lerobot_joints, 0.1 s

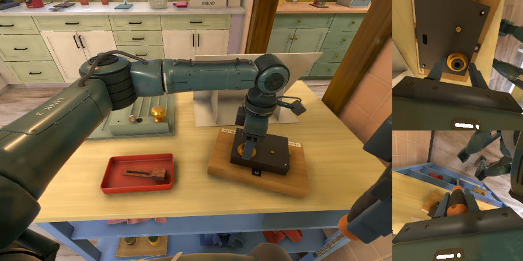R joints 130 42 -91 132 -51 89 33, 255 -121 265, -1 -1 -100, -83 55 0, 33. L joints 88 14 -89 82 88 -91 -19, 484 13 96, 0 1 -100, -100 -4 0, 55. Torso joints 374. Base. Head 19 42. Camera 108 28 469, 70 25 -67, 33 -94 0
{"right_j1.pos": 129.5, "right_j2.pos": 41.5, "right_j3.pos": -91.2, "right_j4.pos": 132.0, "right_j5.pos": -51.0, "right_j6.pos": 89.4, "right_j7.pos": 33.4, "right_grip.pos": 30, "left_j1.pos": 88.3, "left_j2.pos": 13.6, "left_j3.pos": -88.6, "left_j4.pos": 82.3, "left_j5.pos": 87.8, "left_j6.pos": -91.3, "left_j7.pos": -18.9, "left_grip.pos": 50, "t1.pos": 374.4, "forward.pos": 0.0, "left.pos": 0.0, "turn_left.pos": 0.0, "pan.pos": 19.5, "tilt.pos": 42.0}

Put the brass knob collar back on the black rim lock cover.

{"right_j1.pos": 129.6, "right_j2.pos": 41.5, "right_j3.pos": -91.2, "right_j4.pos": 132.0, "right_j5.pos": -50.9, "right_j6.pos": 89.4, "right_j7.pos": 33.4, "right_grip.pos": 0, "left_j1.pos": 90.3, "left_j2.pos": 13.5, "left_j3.pos": -87.0, "left_j4.pos": 82.2, "left_j5.pos": 89.4, "left_j6.pos": -93.5, "left_j7.pos": -19.0, "left_grip.pos": 50, "t1.pos": 374.5, "forward.pos": 0.0, "left.pos": 0.1, "turn_left.pos": 0.0, "pan.pos": 19.4, "tilt.pos": 42.0}
